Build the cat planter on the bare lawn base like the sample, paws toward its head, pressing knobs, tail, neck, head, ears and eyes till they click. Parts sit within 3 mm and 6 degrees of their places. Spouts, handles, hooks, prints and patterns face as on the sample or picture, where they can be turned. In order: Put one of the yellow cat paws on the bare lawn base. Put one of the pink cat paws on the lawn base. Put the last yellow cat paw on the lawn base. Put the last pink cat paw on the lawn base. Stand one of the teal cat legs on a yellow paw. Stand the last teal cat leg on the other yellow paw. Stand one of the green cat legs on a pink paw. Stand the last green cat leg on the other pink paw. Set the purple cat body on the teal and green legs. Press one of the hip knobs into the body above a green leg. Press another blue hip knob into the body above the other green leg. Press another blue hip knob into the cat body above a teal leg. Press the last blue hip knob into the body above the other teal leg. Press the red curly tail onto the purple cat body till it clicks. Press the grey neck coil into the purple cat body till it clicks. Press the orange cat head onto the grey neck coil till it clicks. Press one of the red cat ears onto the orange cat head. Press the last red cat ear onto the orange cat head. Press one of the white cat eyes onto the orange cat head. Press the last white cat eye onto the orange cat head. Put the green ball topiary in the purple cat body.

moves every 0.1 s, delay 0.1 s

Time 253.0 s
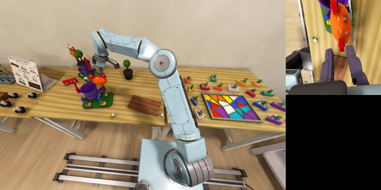C551 R431593376465594497492500600021e519551335

R500514504499504501500
R500511503
R500508503500501500500
hold
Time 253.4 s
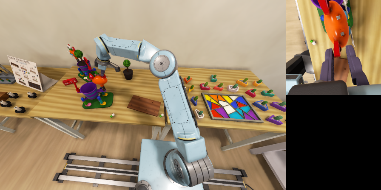C551 R431599378464593498499501600021e520553337

hold
R500500500500500500479
hold
hold
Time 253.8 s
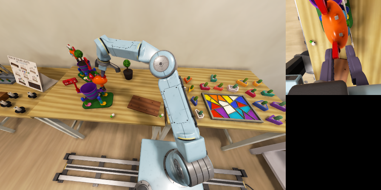C551 R431600378464593498499501600017e520553337

hold
hold
hold
R500502500500499500500
R500504500500498500500
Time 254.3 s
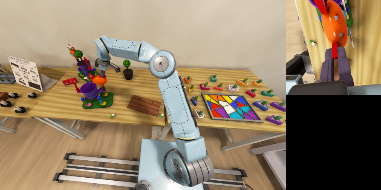C551 R431600378464593498499501600007e520553337

R499507500500497500500
R498509500500497500500
R497511500500497499500e500507506
R497513500500497499500e499508507
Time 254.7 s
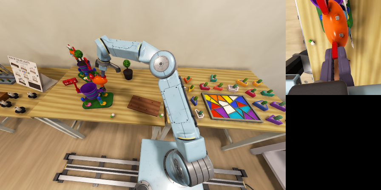C551 R431601379464593498496500600007e520553338

R496515500499497499500
R496517500499497499500
hold
hold
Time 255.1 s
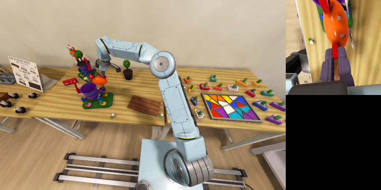C551 R431601379464593497492500600008e520555339

hold
R495516501
R495518501
R495519501
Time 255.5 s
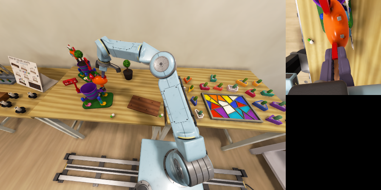C551 R431602379464593497491500600007e519555339

R495520501
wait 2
R496510500498499499500
R498501500498499499510
R499500500499499499505
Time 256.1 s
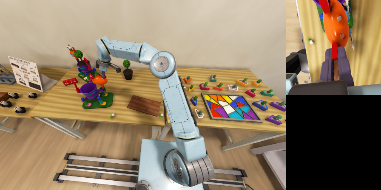C551 R431602379464593497491500600007e520555339

R499500499
hold
hold
hold
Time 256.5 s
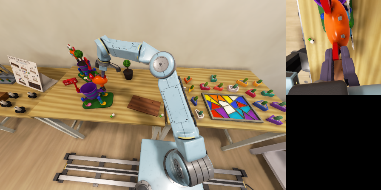C551 R431601378465594496490501600012e520555339

R500500499
R500500498
R500500498
hold
hold
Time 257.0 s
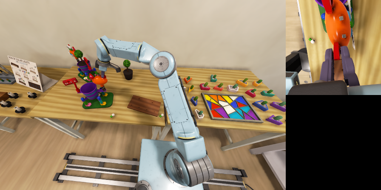C551 R431601377465593496490501600013e520554338

R502493500
R504484500
R506474501
R506471501
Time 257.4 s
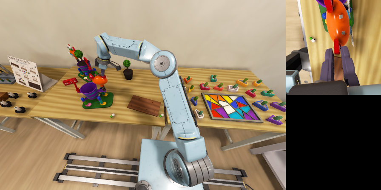C551 R433596378465593496490501600012e520553338

R503476500
R498483499
hold
R499498500
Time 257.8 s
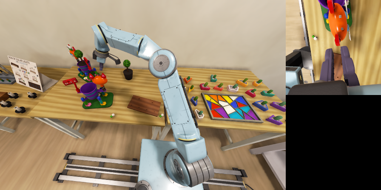C551 R433587378465593496490501600012e519550335

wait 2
R500501500
hold
B500503500
B500511500
